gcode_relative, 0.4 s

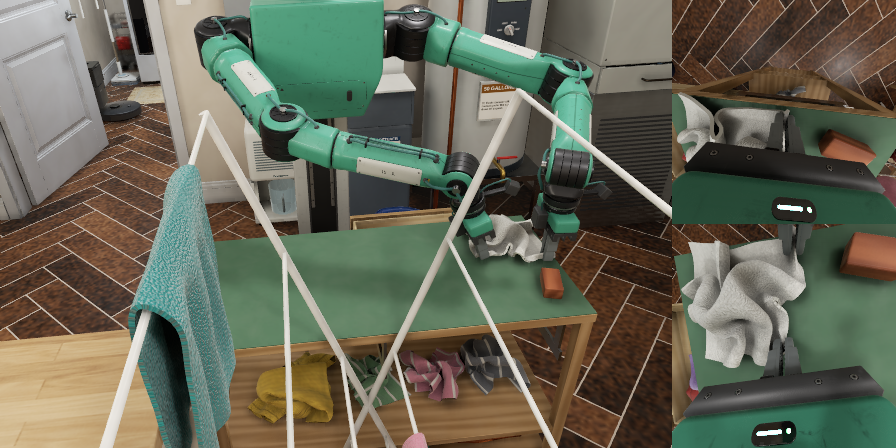R 574 306 857, -6 34 -94, 100 7 -4, 4. L 599 440 856, -7 0 -100, 99 -9 -7, 5. Base. Camera 1498 -81 1531, -85 7 -53, 10 99 -4

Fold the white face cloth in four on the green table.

T1 G91 G1 X0.9 Y-4.9 Z17.7 A0.0 B0.0 C-0.4 S5.7
T2 G91 G1 X-0.6 Y-1.4 Z18.7 A0.0 B-0.4 C0.5 S4.0
